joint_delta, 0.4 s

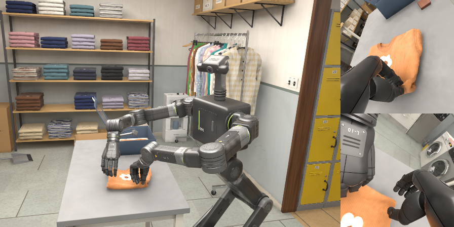R joints 75 33 -70 84 83 -62 -15, 559 -81 88, 0 0 -100, 49 87 0, 35, tips 15 22 124, 21 72 125, 4 72 125, -13 72 122, -28 75 109. L joints 85 26 -97 95 95 -45 -22, 439 -30 35, 0 0 -100, -7 100 0, 0, tips 13 -37 125, 19 -52 126, 4 -52 126, -12 -47 122, -27 -49 109. Torso joints 272. Base. Camera 982 1107 713, -50 -83 -26, -86 51 4

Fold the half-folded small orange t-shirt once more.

R502507501511498497511499t500500499i500501499m500500500r500501500l500500500 Lt505467484i500519492m501509495r500500500l500500500 B500500500
